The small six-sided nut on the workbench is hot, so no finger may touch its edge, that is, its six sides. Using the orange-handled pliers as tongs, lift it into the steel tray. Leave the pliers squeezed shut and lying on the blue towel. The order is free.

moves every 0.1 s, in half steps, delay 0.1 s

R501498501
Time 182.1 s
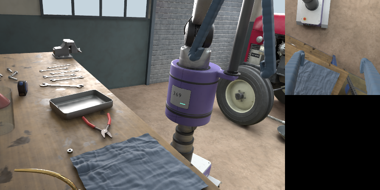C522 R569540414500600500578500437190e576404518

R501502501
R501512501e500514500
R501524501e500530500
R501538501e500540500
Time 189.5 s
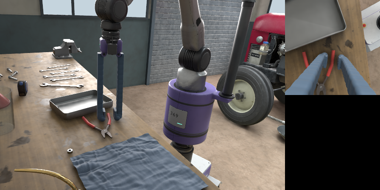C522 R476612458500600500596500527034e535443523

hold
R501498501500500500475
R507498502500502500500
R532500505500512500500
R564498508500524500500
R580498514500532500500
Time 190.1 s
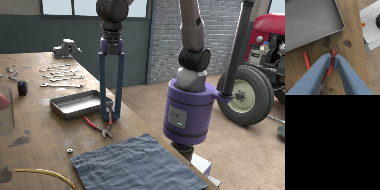C522 R479612458500600500597500524009e536443523

R583498517500534500500
R582498524499534499500
R579500527499534499500
R573498532500534497500
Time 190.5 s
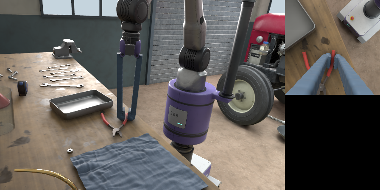C522 R496612461499600500600501499009e546438528

R566500534500534497500
R559498538501534499500
R553498540501532499500
R542498535500526497500
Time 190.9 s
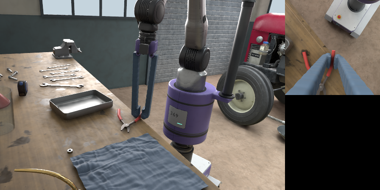C522 R510612469499600500596501474009e555433535

R531498532500520497512
R517498517
hold
R500498500
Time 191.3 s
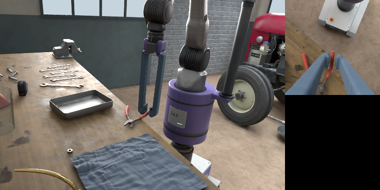C522 R517612475499600500591501459021e559431541

hold
hold
R500498500500502500500
hold
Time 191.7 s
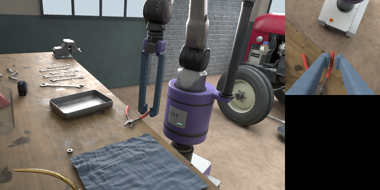C522 R517612475500600500591500460021e559431540

R500502500500500500500
R499508499500498500500
R496512496500496500500
R496514496
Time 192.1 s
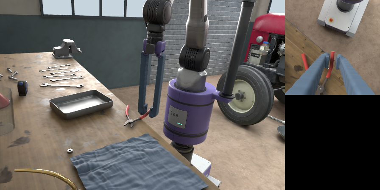C522 R517613475500600500591500459021e558432539

R496510499
hold
hold
R503496500500500500479
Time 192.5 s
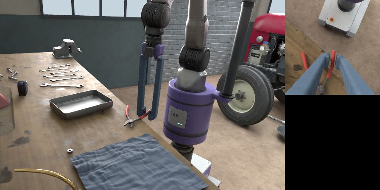C522 R516616474500600500592500461021e557433537

R501498499
R500498500
hold
hold
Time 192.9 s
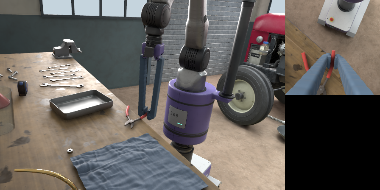C522 R516616474500600500592500461008e557433537

R501490501504500499500
R500482500511500497500
R500466494518502496500
R500454489526506495500
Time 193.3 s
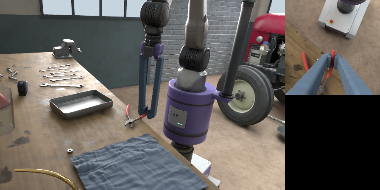C522 R516614474502600504592500460008e556433535

R503446480530512493500
R505450470530516491500
R505452465528518489500
R503454463526520489500
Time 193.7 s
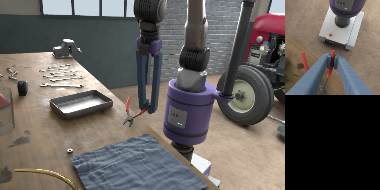C522 R516604470508596525588505454008e551440520

R502460459521524490500
R504468455516528493500
R502474451513532493500
R499476448510534493500
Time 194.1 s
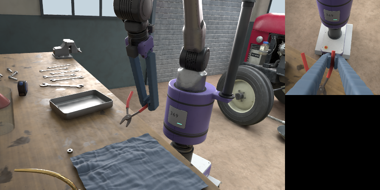C522 R517596461521590539579508440008e541451503

R497478445509534492500
R495478446509534492500
R492478443509536492500
R488478445507536490500
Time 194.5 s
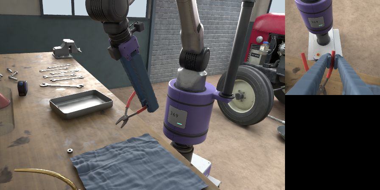C522 R516592449536585539562510422008e531462493

R485478445507534490500
R482480447506532492500
R481480446506532492500
R480480445503534492500
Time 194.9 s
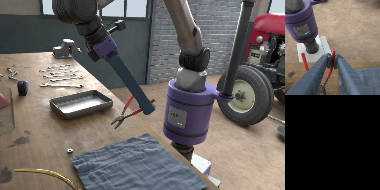C522 R513588436551579534542511410008e519474486

R477484444503536492500
R474486447503536492500
R470488446500538492500
R468488447499538493500
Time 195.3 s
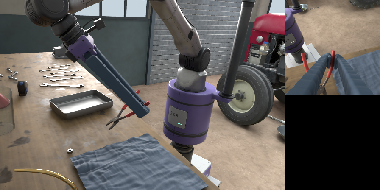C522 R508585424563574522518513403008e508484484

R467488449500538494500
R464490449500536494500
R460490450499536493500
R460488453499536493500
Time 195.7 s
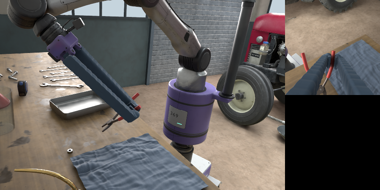C522 R501583412571571503492513401008e499490486

R455486454499538493500
R455490457499538493500
R454490458497538494500
R453490460497536494500
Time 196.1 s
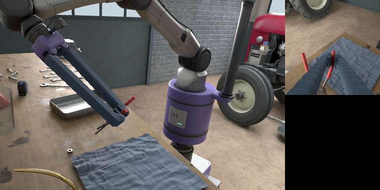C522 R491582401574566483467514407008e491492492

R451488464499536496500
R448490464497538494500
R450490468496538496500
R450494471496536496500
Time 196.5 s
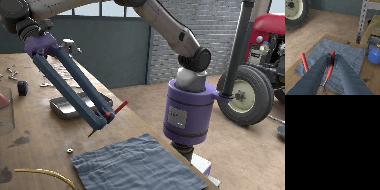C522 R480581392570561462444515419008e488489499

R451496472497534497500
R451498475497534497500
R452500479497534497500
R452500482497534497500
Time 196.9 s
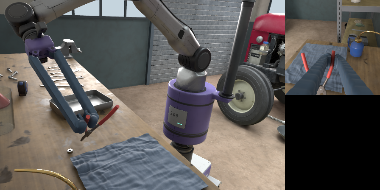C522 R469581386560556443425514435008e488483506

R459500487497528497500
R472498491499520499500
R486496497500512500500
R497496503503504500500
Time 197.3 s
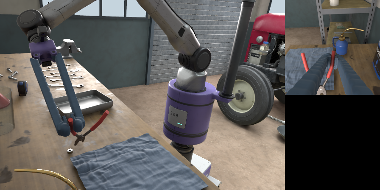C522 R460582382548552430414515452008e489478511

hold
hold
R501494501
R497494500
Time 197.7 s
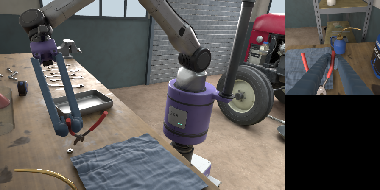C522 R459582382547553429413515454008e490477512

R494496497
R492496494
R493496496
R493494496
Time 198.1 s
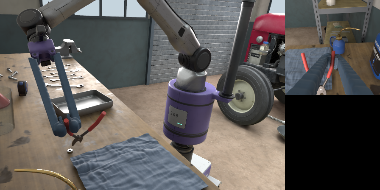C522 R458582381547553429413515453008e489478511

R492494494
R493494496
R497498497
R501502499
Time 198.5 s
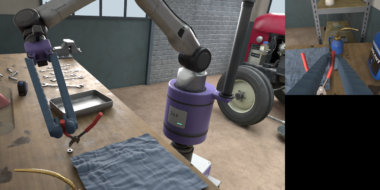C522 R456582380547553430413515453008e488480510

R503506497
R504506499
R506504500
R506504500
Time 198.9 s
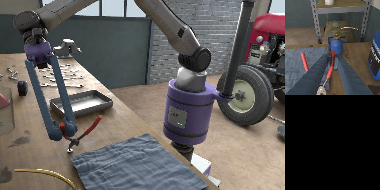C522 R456584379547553429413515453008e487481510

R504506499
R504506499
R501494501
R500494503
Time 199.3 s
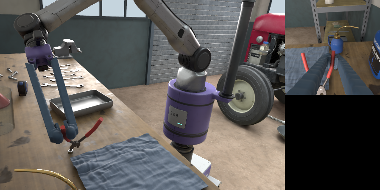C522 R457585378547553430413515453008e487482509

hold
hold
hold
hold
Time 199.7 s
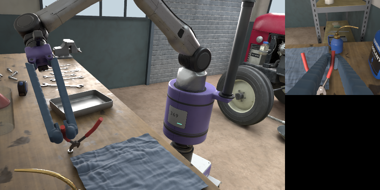C522 R457585379547553429413515454008e487482509

R501490533494500494500
R498486564490502490500
R493484579487502487500
R496486576489500486500
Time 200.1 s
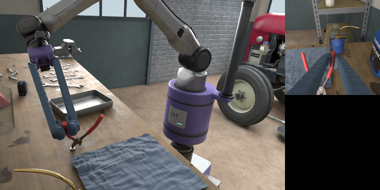C522 R456584385547549427413516454008e486480513

R498488572492498486500
R496488576490498487500
R495488575489498489500
R495490575490498487500
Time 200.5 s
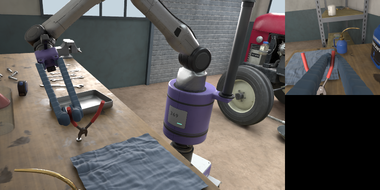C522 R455583401551537422414520454008e480480523

R496490573490498487500
R496490573490500487500
R497492575489500489500
R496492573489498489500
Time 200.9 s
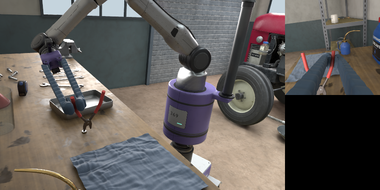C522 R453581416553526419415524453008e474483532

R492494572489498486500
R486496572489498486500
R475496566485498484500
R467496557485498484500
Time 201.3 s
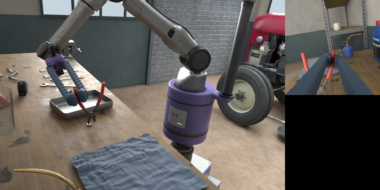C522 R451581432554514417418528451008e467489541

R474498534489500489500
hold
hold
hold
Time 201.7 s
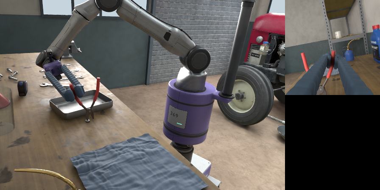C522 R446581440555502417420530448008e459499545

hold
R501498501
R501500501
R501502501
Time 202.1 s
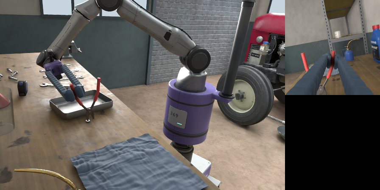C522 R446581439555503417420530448008e460498545

R501502501
R501496501
hold
hold
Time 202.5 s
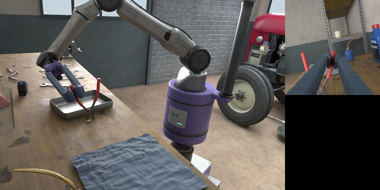C522 R446582439555503417420530448008e459499545

hold
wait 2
R510498490511500509500
R519502479522500517500
R526504475527498524500
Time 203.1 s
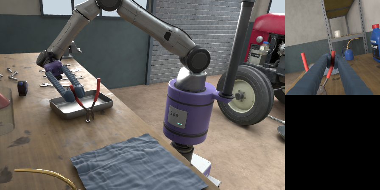C522 R447582439555506417420530449008e461496545

R522506479525498526500
R519508482524498524500
R521510482522498523500
R520512483522496523500
